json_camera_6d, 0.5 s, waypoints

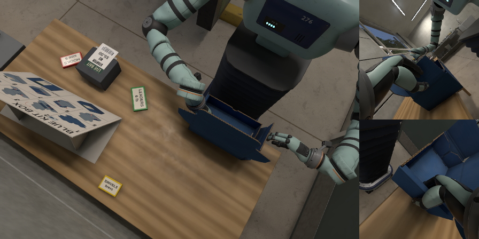R 69 -20 906, -28 15 95, 80 58 15, 4, tips 13 32 103, 18 49 104, 3 50 103. L 311 69 793, -61 -9 78, 63 55 55, 24, tips 13 -21 105, 18 -57 105, 4 -57 105. Base. Camera 1732, 4 -30 -95
{"right": {"position": [0.069, -0.020, 0.906], "rotation": [0.531, -0.799, 0.282, 0.798, 0.584, 0.150], "gripper": 0.004, "thumb": [0.013, 0.032, 0.103], "index": [0.018, 0.049, 0.104], "middle": [0.003, 0.050, 0.103]}, "left": {"position": [0.311, 0.069, 0.793], "rotation": [0.477, -0.833, 0.280, 0.628, 0.547, 0.554], "gripper": 0.024, "thumb": [0.013, -0.021, 0.105], "index": [0.018, -0.057, 0.105], "middle": [0.004, -0.057, 0.105]}, "base": [0.000, 0.000, 0.000]}

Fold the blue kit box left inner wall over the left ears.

{"right": {"position": [0.067, -0.018, 0.912], "rotation": [0.533, -0.798, 0.280, 0.790, 0.588, 0.174], "gripper": 0.000, "thumb": [0.015, 0.058, 0.090], "index": [0.017, 0.035, 0.098], "middle": [0.004, 0.043, 0.101]}, "left": {"position": [0.275, 0.058, 0.802], "rotation": [0.486, -0.828, 0.281, 0.685, 0.560, 0.465], "gripper": 0.024, "thumb": [0.013, -0.021, 0.105], "index": [0.018, -0.057, 0.105], "middle": [0.003, -0.058, 0.105]}, "base": [0.000, 0.000, 0.000]}
